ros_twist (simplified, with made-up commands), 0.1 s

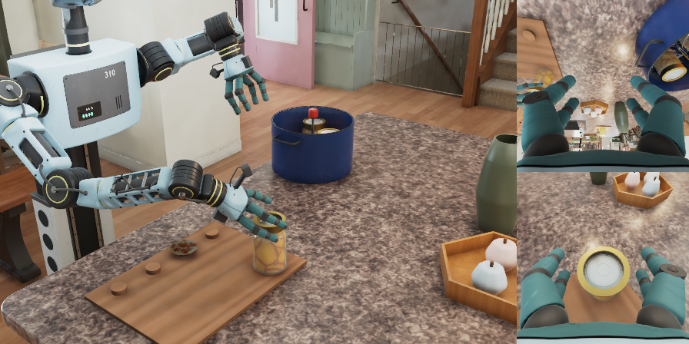R 677 30 140, 48 68 -56, 81 -58 0, 103, tips 18 -60 131, 19 59 131, -19 59 131, -19 -60 131. L 399 295 288, 42 7 -91, -14 99 1, 73, tips 19 45 131, 19 -45 131, -19 -45 131, -19 44 131. Base. Camera 1426 -877 808, -59 69 -42, 76 64 -2

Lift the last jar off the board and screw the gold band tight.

right_twist: {linear: {x: -0.016, y: -0.019, z: -0.103}, angular: {x: 0.57, y: -0.43, z: -0.01}}
right_gripper: {position: 0.103}
right_thumb: {thumb_x: 0.000, thumb_y: 0.000, thumb_z: 0.000}
right_index: {index_x: 0.000, index_y: 0.000, index_z: 0.000}
right_middle: {middle_x: 0.000, middle_y: 0.000, middle_z: 0.000}
right_ring: {ring_x: 0.000, ring_y: 0.000, ring_z: 0.000}
left_twist: {linear: {x: 0.000, y: 0.000, z: 0.000}, angular: {x: 0.00, y: 0.00, z: 0.00}}
left_gripper: {position: 0.073}
left_thumb: {thumb_x: 0.000, thumb_y: 0.000, thumb_z: 0.000}
left_index: {index_x: 0.000, index_y: 0.000, index_z: 0.000}
left_middle: {middle_x: 0.000, middle_y: 0.000, middle_z: 0.000}
left_ring: {ring_x: 0.000, ring_y: 0.000, ring_z: 0.000}
cmd_vel: {linear: {x: 0.000, y: 0.000}, angular: {z: 0.00}}
